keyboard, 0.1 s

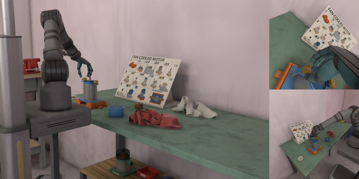R -287 294 1857, 0 100 0, 88 0 47, 31, tips 12 18 104, 20 61 106, 5 61 105. Base. Camera 463, 0 20 98, 100 -1 0

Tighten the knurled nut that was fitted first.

> d18 r4 w4 q3
